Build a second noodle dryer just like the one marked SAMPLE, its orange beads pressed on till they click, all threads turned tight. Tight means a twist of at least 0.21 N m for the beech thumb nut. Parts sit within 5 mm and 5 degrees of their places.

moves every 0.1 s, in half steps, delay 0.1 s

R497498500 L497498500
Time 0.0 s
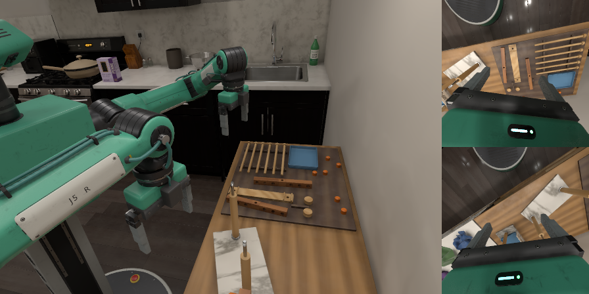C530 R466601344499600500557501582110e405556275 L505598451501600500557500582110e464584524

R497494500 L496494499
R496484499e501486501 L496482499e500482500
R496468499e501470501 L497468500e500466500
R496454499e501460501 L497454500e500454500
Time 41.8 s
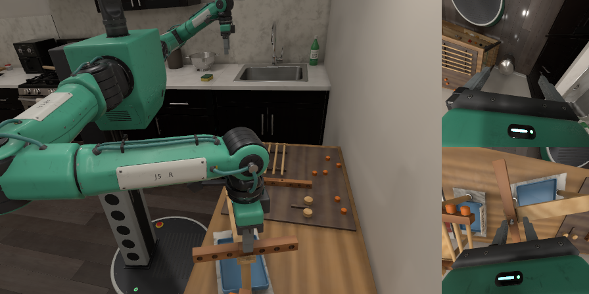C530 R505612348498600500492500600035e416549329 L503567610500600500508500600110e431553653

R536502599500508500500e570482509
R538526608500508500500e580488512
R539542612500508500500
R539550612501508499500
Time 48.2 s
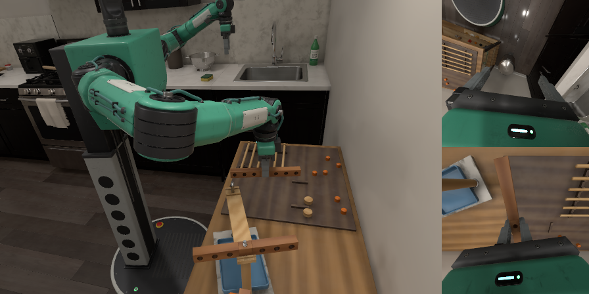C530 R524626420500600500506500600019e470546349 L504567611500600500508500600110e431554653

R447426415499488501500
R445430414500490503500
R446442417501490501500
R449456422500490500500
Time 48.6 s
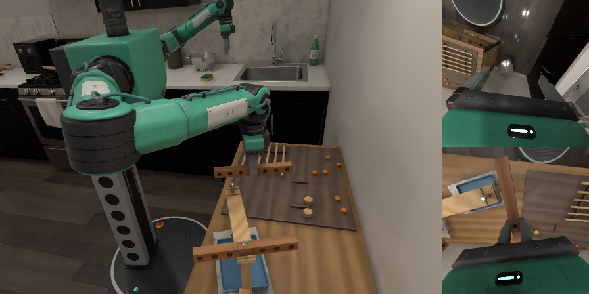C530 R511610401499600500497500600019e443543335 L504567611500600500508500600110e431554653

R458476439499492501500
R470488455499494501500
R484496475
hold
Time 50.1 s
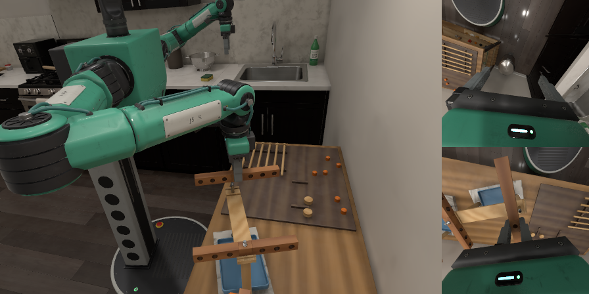C530 R501606391498600501490499600019e431544331 L504567610500600500508500600110e431554653

R482510514503500505500
R485512511
R489514506
R493516502501498501500
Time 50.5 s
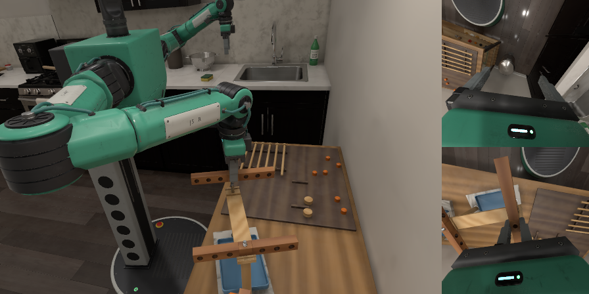C530 R499608393495600502490497599019e432544331 L504567610500600500508500600110e431553653

R497518500
R499518499
R499516499
R499512499
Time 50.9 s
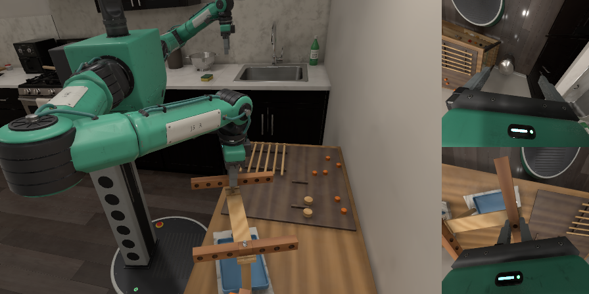C530 R499612393495600503490497599019e432545331 L504567610500600500508500600110e431553653

R497510500
R497506500
R499502499
hold
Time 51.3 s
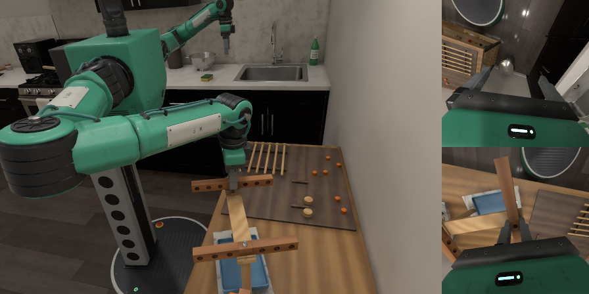C530 R499614393495600503490497599019e432546332 L504567611500600500508500600110e431554653

hold
R499504499498500496500
R499510499
R497514500496500496500
R497516500496500496500
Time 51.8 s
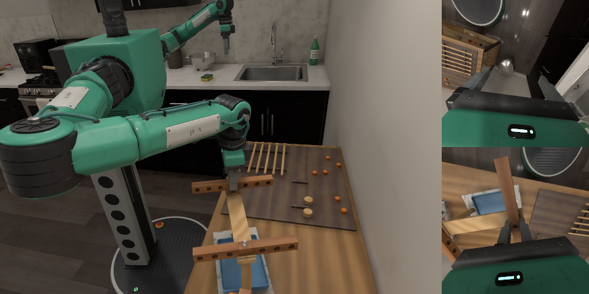C530 R499616393496600502490498599019e432546331 L503567611500600500508500600110e431553653

R497514500
R499512499500500497500
R499508499
R499506499499500499500
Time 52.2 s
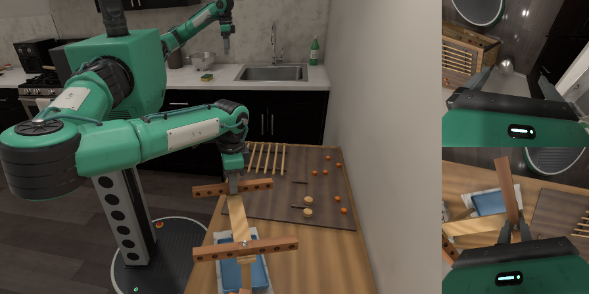C530 R499618393498600500490500599019e432547331 L504567611500600500508500600110e431553653

hold
hold
R497502500500500500515
hold
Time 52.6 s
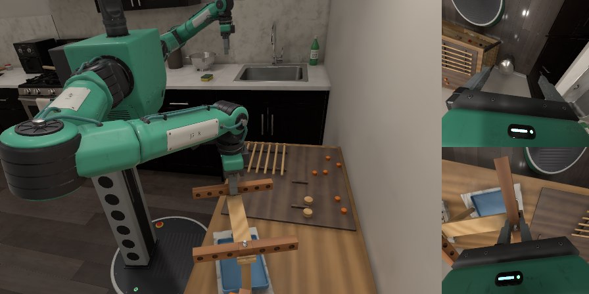C530 R499619393499600500490500599019e432547331 L503567611500600500508500600110e431553653

hold
hold
R499496499
R499484499
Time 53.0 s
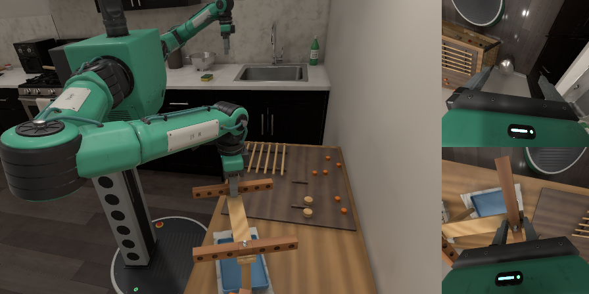C530 R499619393499600500490500599034e432547332 L504567610500600500508500600110e431553653

R503472500500498500500
R517460507500488500500
R539456516500476500511
R567464524500462500500e571474523
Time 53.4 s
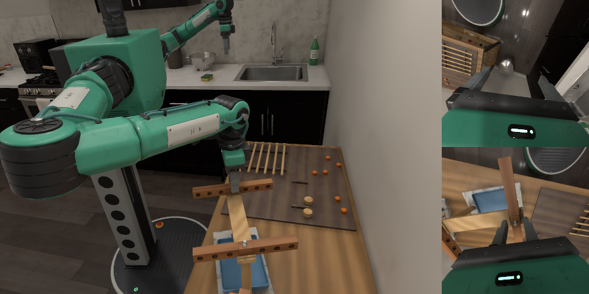C530 R500614394499600500486500599034e433546332 L503567610501600500508500600110e431554653

R588476533500450500500e591472533
R600500535500442500500e602484542
R601524537500440500500e602498548
R594550533501442499500e592508550
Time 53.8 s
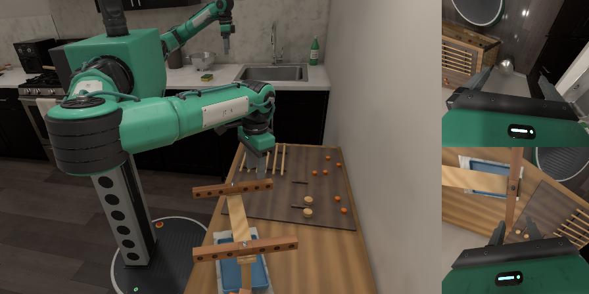C530 R518610400499600499454500589045e451541338 L504567611500600500508500600110e431553653

R584570529501448499500
R578588524501454499500
R574596523501456499500
R569602521500458497500
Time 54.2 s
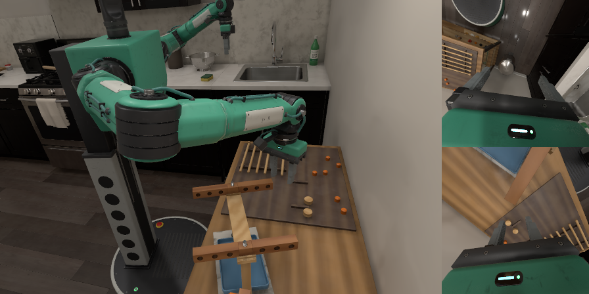C530 R537624406498600500424499565045e469545348 L504567611501600500508500600110e431554653

R568600523500460497500e564548560
R565596520500462497500e560548562
R559588518500464497500e555548562
R543572512500472497500
